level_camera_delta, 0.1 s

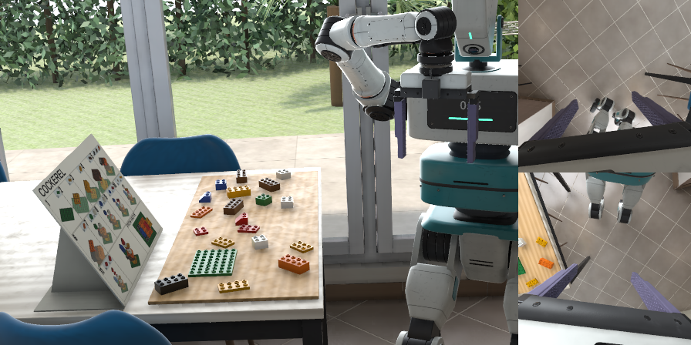R 321 470 1512, 0 100 0, 89 0 -45, 128. L 618 486 1434, 0 100 0, -98 0 -21, 128. Base. Camera 733, -2 30 95, 100 7 0

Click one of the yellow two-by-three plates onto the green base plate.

R499501499500500500500 L500501499500500500500 B544500500
